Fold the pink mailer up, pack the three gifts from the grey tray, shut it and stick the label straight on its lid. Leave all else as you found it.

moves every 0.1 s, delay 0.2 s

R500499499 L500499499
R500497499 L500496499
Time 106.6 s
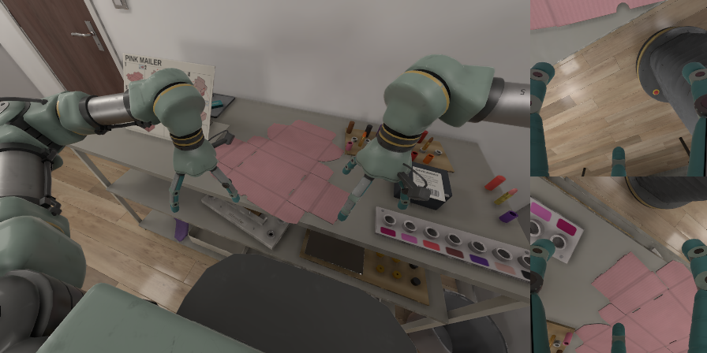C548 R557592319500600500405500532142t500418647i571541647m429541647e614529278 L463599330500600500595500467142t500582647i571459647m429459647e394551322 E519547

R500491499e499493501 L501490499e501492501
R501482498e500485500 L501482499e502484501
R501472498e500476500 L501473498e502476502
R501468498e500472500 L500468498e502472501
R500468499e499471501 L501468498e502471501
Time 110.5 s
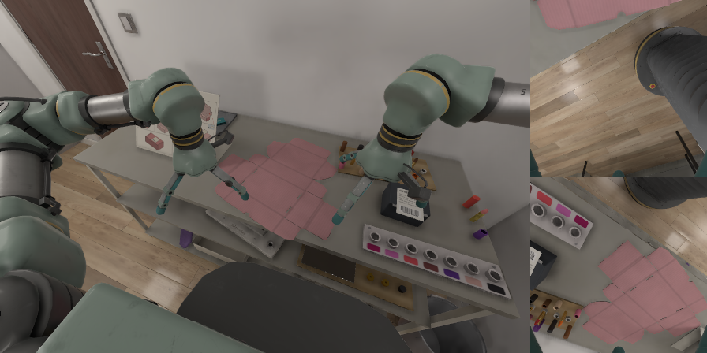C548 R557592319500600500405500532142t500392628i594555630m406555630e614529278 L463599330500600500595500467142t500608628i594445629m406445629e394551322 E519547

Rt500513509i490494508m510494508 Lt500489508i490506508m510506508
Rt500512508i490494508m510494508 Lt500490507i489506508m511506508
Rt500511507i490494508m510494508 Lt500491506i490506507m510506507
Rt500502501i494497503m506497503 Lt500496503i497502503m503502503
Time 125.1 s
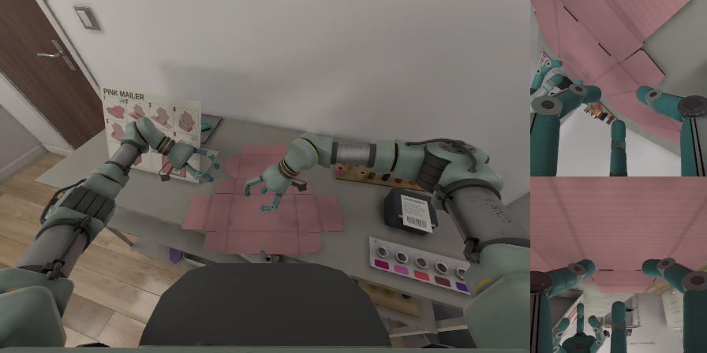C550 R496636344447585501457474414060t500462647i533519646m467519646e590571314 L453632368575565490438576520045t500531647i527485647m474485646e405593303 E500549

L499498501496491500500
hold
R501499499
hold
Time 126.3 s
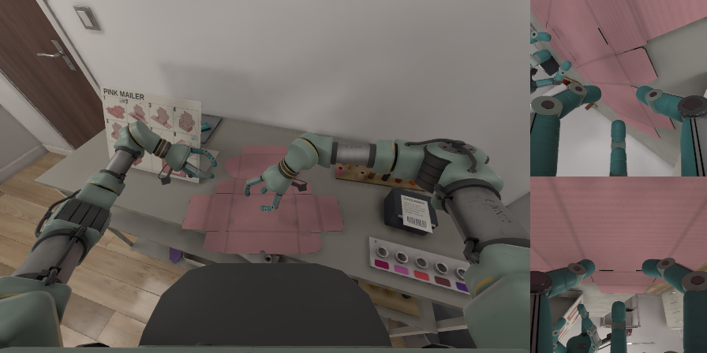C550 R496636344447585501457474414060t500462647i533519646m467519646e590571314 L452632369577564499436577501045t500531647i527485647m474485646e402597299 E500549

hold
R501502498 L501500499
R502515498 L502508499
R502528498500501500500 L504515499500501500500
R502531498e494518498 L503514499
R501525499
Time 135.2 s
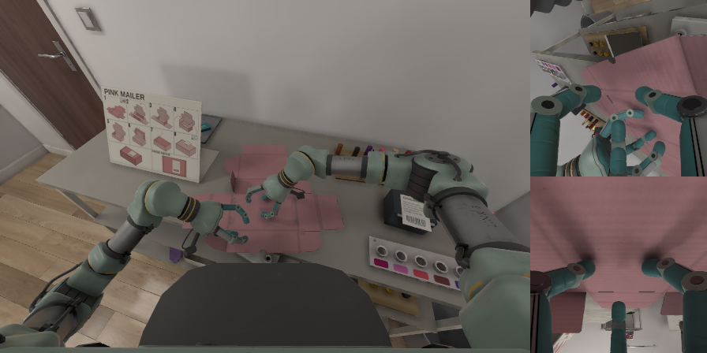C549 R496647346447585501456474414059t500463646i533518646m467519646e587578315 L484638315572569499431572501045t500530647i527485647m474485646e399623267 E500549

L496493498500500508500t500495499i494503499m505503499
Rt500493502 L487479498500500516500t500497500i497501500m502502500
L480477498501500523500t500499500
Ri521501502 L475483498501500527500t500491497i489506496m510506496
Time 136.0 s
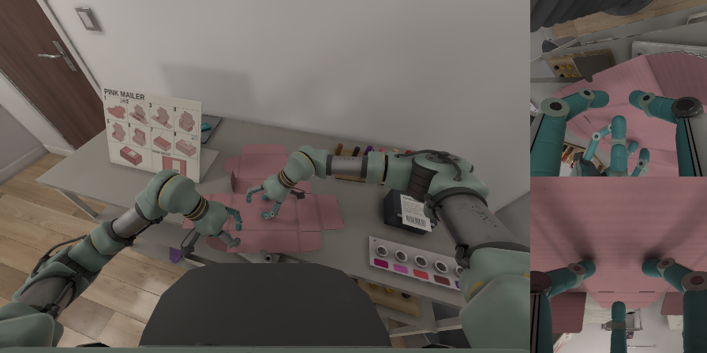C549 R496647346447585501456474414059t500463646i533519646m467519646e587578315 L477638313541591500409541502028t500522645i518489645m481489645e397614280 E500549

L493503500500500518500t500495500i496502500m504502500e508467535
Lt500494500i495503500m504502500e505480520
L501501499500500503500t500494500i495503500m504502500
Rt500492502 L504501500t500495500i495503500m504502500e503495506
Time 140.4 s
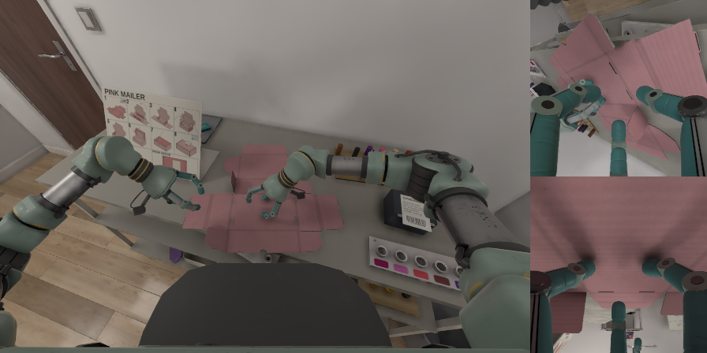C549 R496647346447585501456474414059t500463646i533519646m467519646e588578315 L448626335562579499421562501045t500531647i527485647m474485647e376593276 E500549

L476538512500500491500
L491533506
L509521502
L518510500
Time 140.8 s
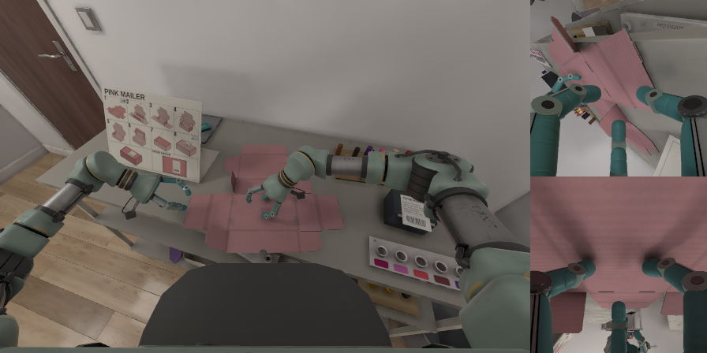C549 R496647346447585501456474414059t500463646i533519646m467519646e588578315 L433638342575566499434575501045t500531647i527485647m474485647e378597274 E500549

Ri525505502 L518502499
hold
hold
hold
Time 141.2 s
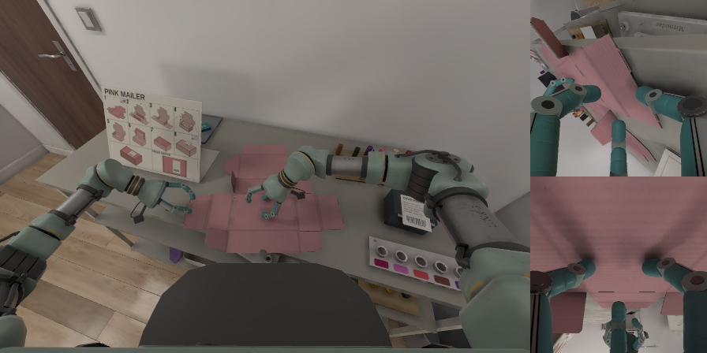C550 R496647346447585501456474414059t500463646i533519646m467519646e588578314 L436645343576565499435576501045t500530646i527485647m474485647e380600275 E500549

L499499499t500499500
Ri526505502 L495497497500500499500
L498490486e493501487
L505484472500499499500
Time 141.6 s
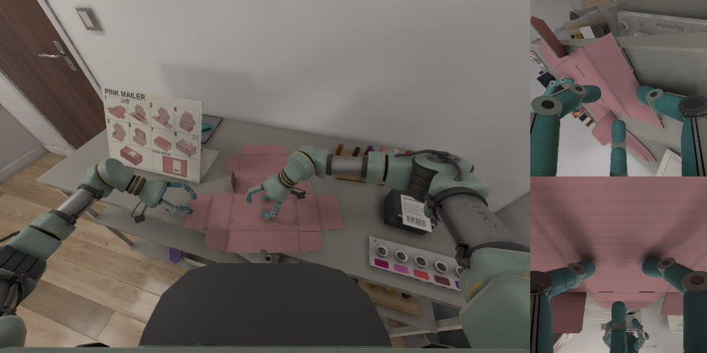C549 R497647346447585501456474414059t500463646i533519646m467519646e588578315 L436645343576565499435576501045t500531646i527485647m474485647e380600275 E500549

L517485460
Rt500491502 L524492454
L529498452
L531501454
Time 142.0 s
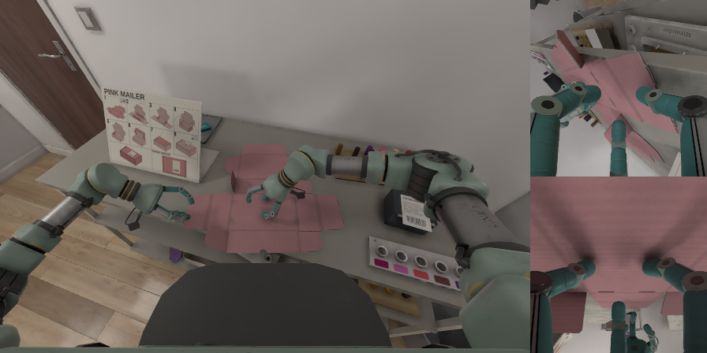C550 R496647346447585501456474414059t500463646i533519646m467519646e588578315 L438641334577564500436577501045t500530646i527485647m474485647e376600267 E500549

L536504461
Ri526506502 L541507471
L544506483
L542501493
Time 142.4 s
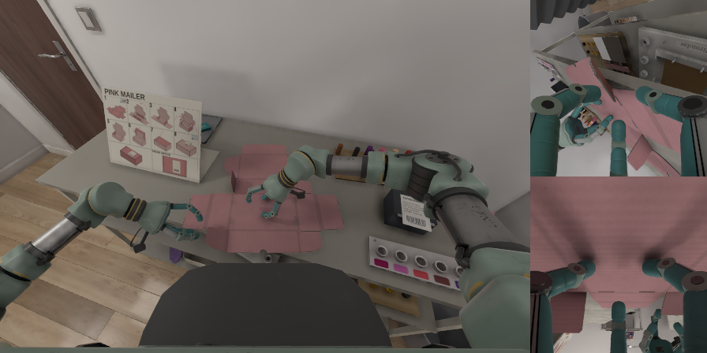C549 R496647346447585501456474414059t500463646i533519646m467519646e588578315 L449642319577564500436577501045t500530646i527485647m474485647e373602257 E500549

L534492498
L526483500
L523478500
L525478499
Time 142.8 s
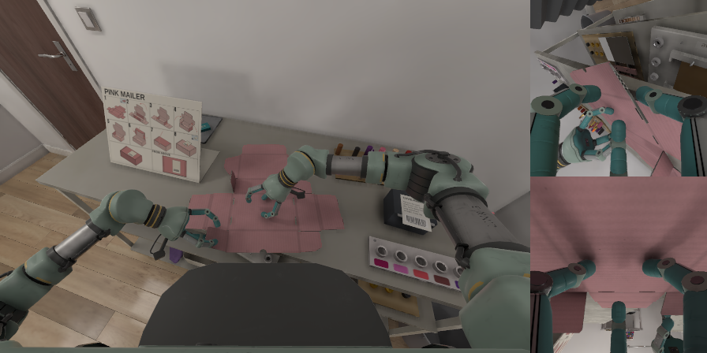C549 R496647346447585501456474414059t500463646i533519646m467519646e588578315 L462642316577564500436577500045t500530646i527485647m474485647e377607257 E500549

L532483497500500502500
L538489494500500504500
L542499495500500505500
L542509496500500506500
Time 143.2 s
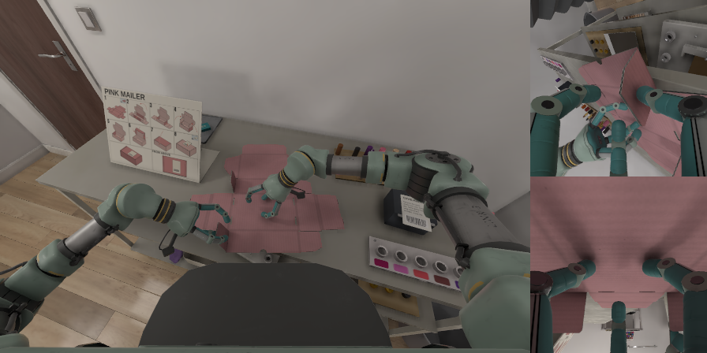C549 R496647346447585501456474414059t500463646i533519646m467519646e588578315 L471635315576565500435576501045t500531647i527485647m474485647e380609262 E500549

L537522499500500505500
L529529499500500504500
L517525500
L507512499500500502500i499500500
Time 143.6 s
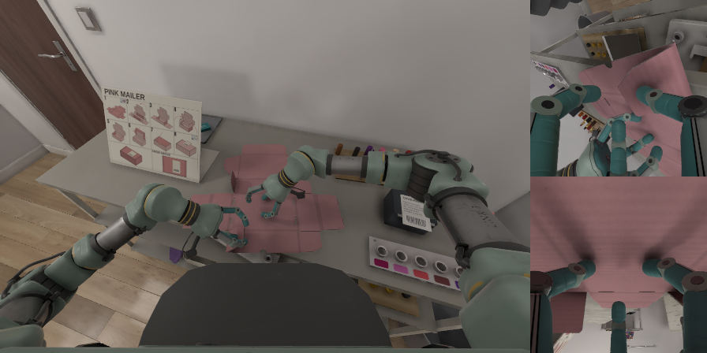C549 R496647346447585501456474414059t500463646i533519646m467519646e588578315 L484639314571570500430571501045t500531646i527485647m474485647e389614270 E500549

L496493499500500508500t500497499i494503498m505503498
L489481498500500516500t500493498i487507495m513507495
L481477498500500523500t500483493i475514488m524514488
L475482497500500527500t500480491i474515485m526515485
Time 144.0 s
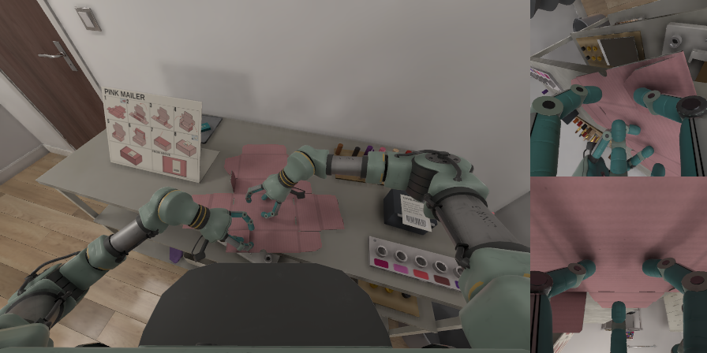C549 R496647346447585501456474414059t500463646i533519646m467519646e588578315 L486643314567574500426567501039t500527645i524486646m476486646e393616271 E500549

L471492497500500528500t500478489i474515482m526515482
L469500497500500529500t500482490i479513484m521513484
L473508498499500529500t500487493i479514484m521513485
L480513498498499528500t500488494i478516484m522515485
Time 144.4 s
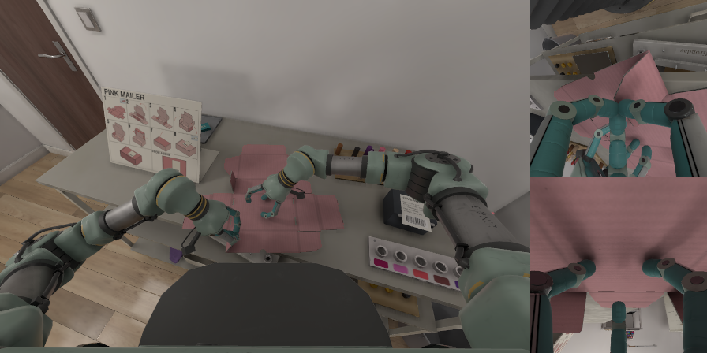C549 R496647346447585501456474414059t500463646i533519646m467519646e587578315 L478637313543590501410543502000t500506637i505494637m495495637e391605285 E500549

L488516499498499520500t500487494e514482526
Rt500492501 L494518499t500490496i482514490m518512490e509490514
L498519499t500493497i486511493m515510493
L502520499t500496499i490509496m511507496
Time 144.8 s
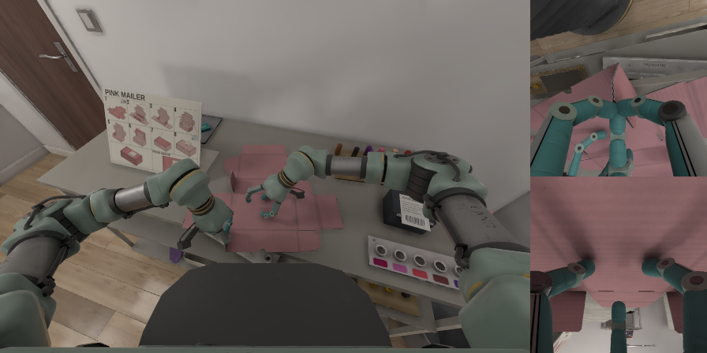C549 R496647347447584502456474414059t500462647i533519646m467519646e587578316 L471635314517598502402517501000t500505638i505494637m495496637e395594298 E500549

L502520500t500500501i494506500m506505500
L501518502497500501500t500503503i499503503m502502503
Rt500493501 L499514507496500501500t500507505i504501506m497499506
L499510514494500501500t500503504i502500506m498498506
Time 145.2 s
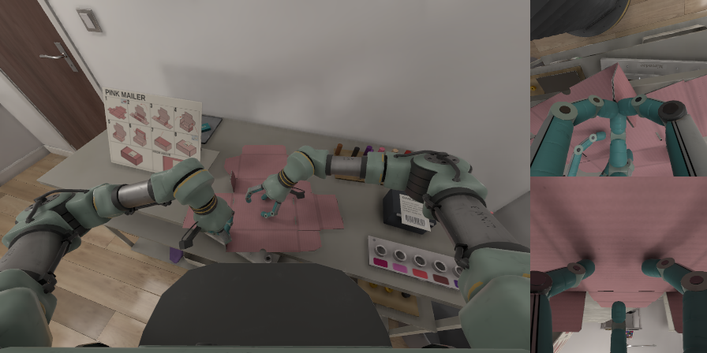C549 R496647347447585502456474414060t500462646i533518646m467519646e587578316 L472635314515599502401515501000t500506639i505495637m495496637e396592301 E500549

Ri527507502 L499507525492500500500m498498506
L500504535491500500500t500498501
Rt500494501 L500506542490500499500t500495500i495499504m499499505
Ri527508502 L501509543490500499500m498499504
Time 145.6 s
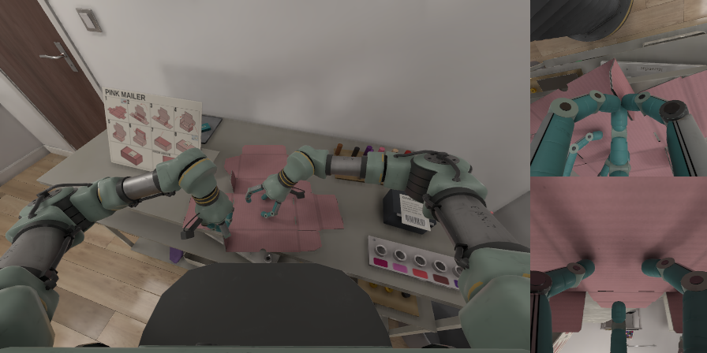C549 R496647347447585501456474414060t500462646i533518646m467519646e587578316 L472635318513599494401513500001t500512645i509499640m497499639e398590303 E500549

L500515539491500499500t500497499m498499503
L500520533492500499500t500497498m502501499
L500516524494500499500t500496498i495500499m504502498
L500511516496500500500t500502501i503496502m497498502
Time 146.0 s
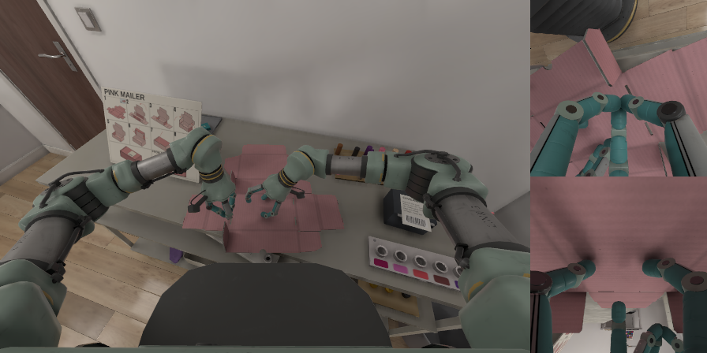C550 R496647346447585501456473414059t500463646i533519647m467519646e587578314 L472637331513598482401513498000t500510645i507498644m494497644e403587306 E500549

Lt500498502i499498503m500500503
Lm501500502
Ri527506502 Lt500496500i497501501m503502500
R500499499t500493502 L500499500500500500500t500496498i496502498m504502498
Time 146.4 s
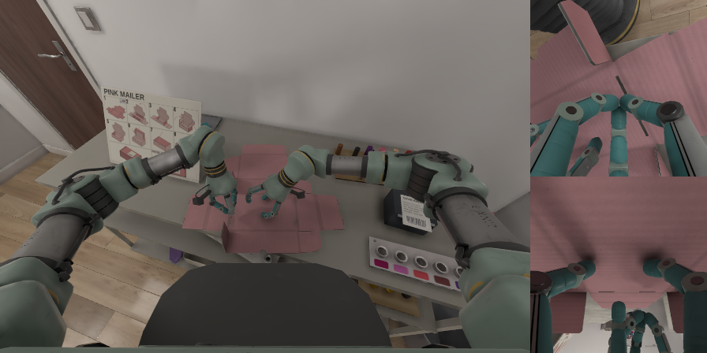C550 R496647346447585501456473414060t500463646i533520647m467519646e587578314 L472641336513596477401513497002t500510647i508496646m492496647e407588308 E500549

Lt500484491i480512486m520512486
Lt500473482i468518471m532519471
Rt500502499i520502499 Lt500469476i464521462m537521462
R501504496t500505499i516501499
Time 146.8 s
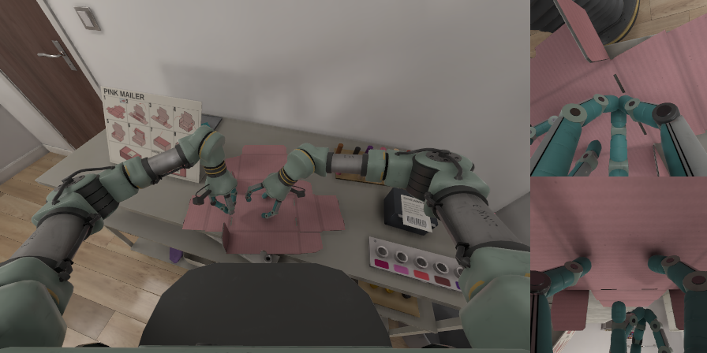C550 R496646346447585501456473414069t500457648i540523649m467519646e587577314 L472641336513596477401513497000t500507646i506497646m494497646e407588308 E500549

Rt500505499i514500499 Lt500472478i467520465m534519465
Ri511499499 Lt500478483i472517473m528516473
R501505497i510498499 L500499498t500484489i479513482m522512482
R502513494i508498500 L500494490503500500500t500491493i486508489m515507489
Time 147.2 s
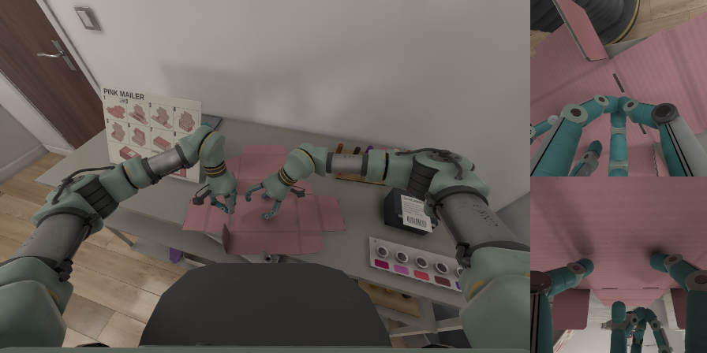C550 R496646346447585501456473414067t500461647i542523649m467519646e587577314 L472641336513596477401513497000t500505645i505497646m495497646e407588308 E500549

R502521491501499500500i506497500 L501487480506500499500t500497497i494503495m506503495
R502522491i505496501 L501484471508500499500t500501499i500500499m501500499
Ri507495502 L500486468508500500500m501500499
Ri507494502 L499493476506500500500t500505500i504498500m496497500
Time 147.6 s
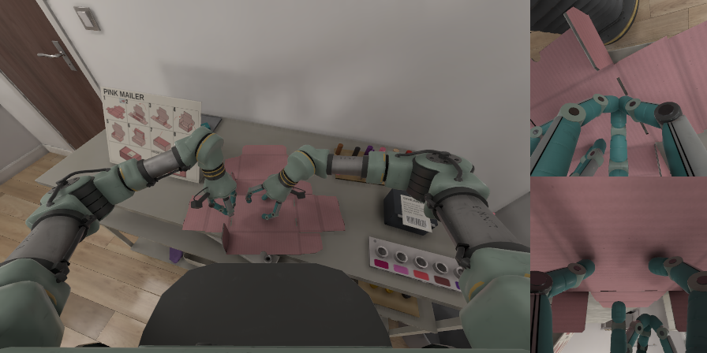C550 R496647345447585501457473414064t500462647i537524646m467519646e587578314 L472639332514597481401514498000t500507645i506497645m494497645e405588307 E500549

Ri508493502 L499497487t500516502i514492502m486491502
Ri508492503 L500499497t500523502i521488502m479487502
Ri507491503 Lt500519501m481489501
Ri507490503 Li511494500m489494500
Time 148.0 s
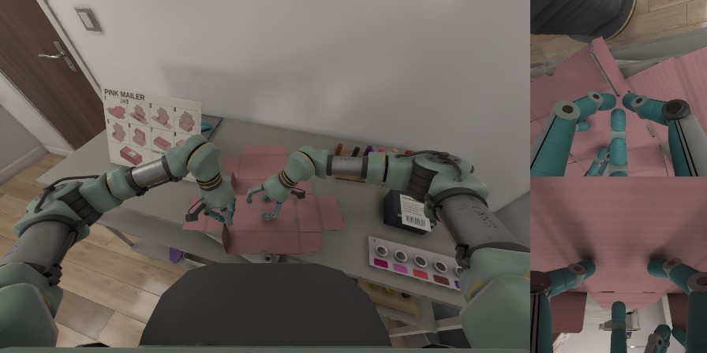C549 R497647346447585501457474413062t500463646i536524645m467519646e588578315 L472636325514598488401514499017t500518646i514492646m487492646e400589305 E500549

Ri506489503 Lt500503500
Rt500498501i506488503 Li501499500m499500500
Lt500499500
Ri507488503 Li499500500m501501500
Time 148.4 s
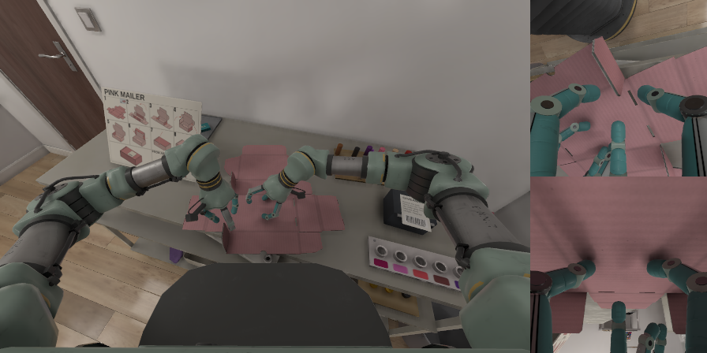C549 R496647346447585501457474413062t500463646i535523646m467519646e587578315 L472636325514598488401514499048t500532647i528484647m472483647e400589304 E500549

Rt500497502
Ri511490502
Ri513492502 L499498500t500499500
Rt500496502i514492502 L497482501500500497500
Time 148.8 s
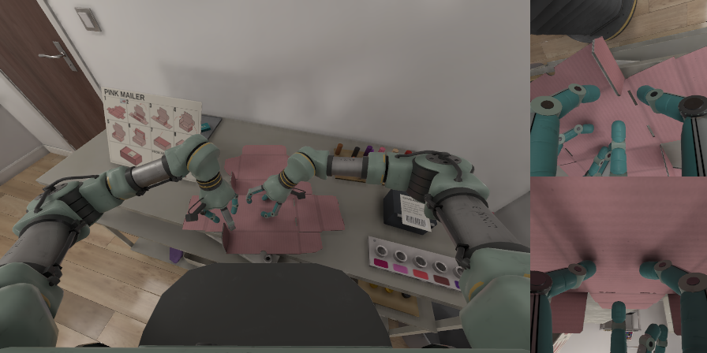C549 R497648346447585502457475413056t500463646i529518647m467519646e588578315 L472636325514598488401514499047t500531647i528484647m473484647e400589304 E500549

L492464502500499492500
Ri515492502 L480460507502499484500
Rt500495502i516493501 L466471510505498476500
Ri517493501 L454486514508498471500
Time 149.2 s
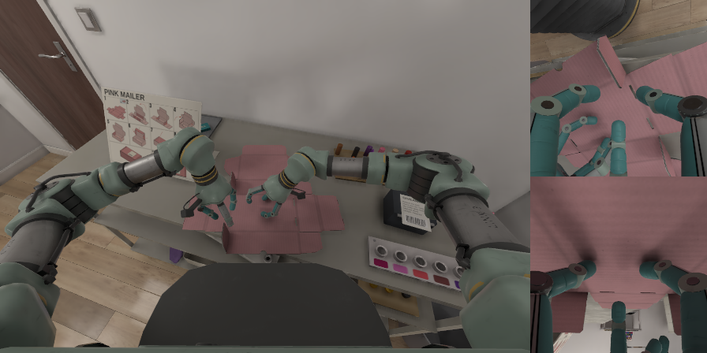C549 R496648346447585502456475413056t500464646i529518647m467519646e588578314 L471629326519597488402519498046t500531647i527484647m473484647e398587304 E500549

Ri518493501 L447495516509498470500
Rt500494503 L445506518508498473500
Ri519493502 L446516520505499477500
Rt500494503i520494502 L449526522502499480500
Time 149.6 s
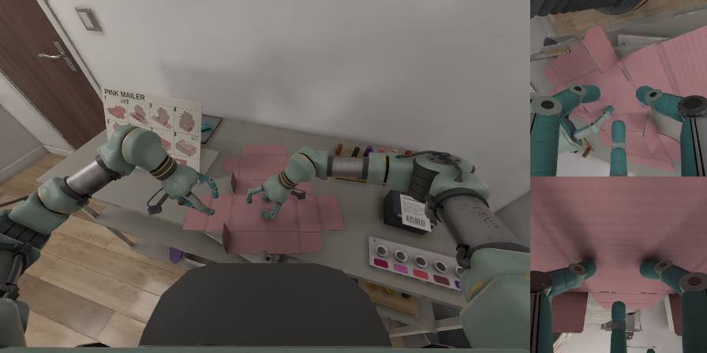C549 R497648346447585503456476414057t500464646i529518646m467519646e588578315 L457623331550587497413550500046t500531647i527484647m473484647e382589288 E500549

L452532523501500482500
Rt500493502i521494501 L455537521500500484500
Rt500492502 L460540519500500486500
Ri522495502 L473538513500500491500
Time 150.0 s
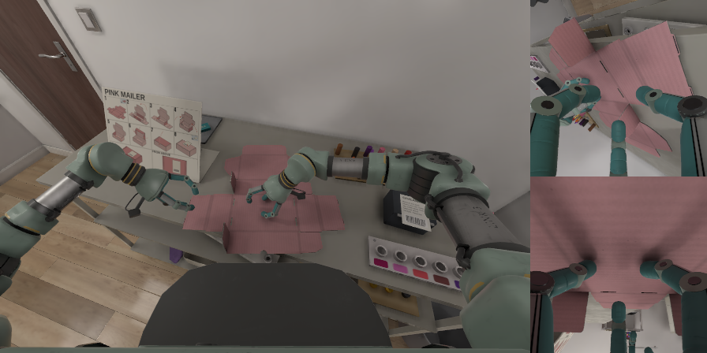C549 R497648346447585504455476414057t500464647i530518646m467519646e588578315 L440631339569572499428569500046t500531647i527484647m473484647e374592274 E500549

L489534507
Rt500491502i523495502 L507523502501500499500
L518512501
Ri524496501 L518503500
